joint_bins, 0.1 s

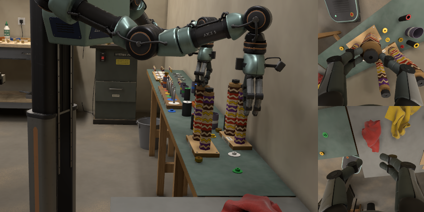R joints 62 -5 48 -2 -110 70, 675 -192 325, 0 0 -100, 40 -92 0, 40, tips 0 -29 145, 12 28 147, -12 28 147. L joints 0 55 125 59 -109 -68, 381 375 272, 0 0 -100, 12 99 0, 37, tips 0 28 145, 12 -27 146, -12 -27 146. Torso joints 854. Base. Camera 867 -1318 594, -36 90 -24, 92 38 5

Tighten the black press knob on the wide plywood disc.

128 128 128 128 128 128 82 128 128 128 128 128 128 128 128 128 129 126 128 127 126 169 76 128 128 128 128 128 128 128 128 128 128 128 128 128
